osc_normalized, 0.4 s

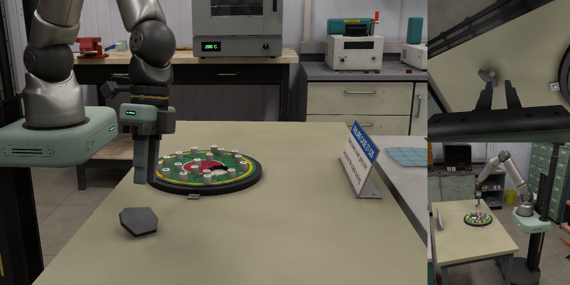R 378 -361 83, -5 -23 -97, 24 94 -23, 22. Base. Camera 599 -1070 354, -14 95 -28, 99 14 -2

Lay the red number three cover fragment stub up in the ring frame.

[-0.059, -0.027, 0.002, -0.215, 0.017, 0.395, 0.60, 0.000, 0.000, 0.000]
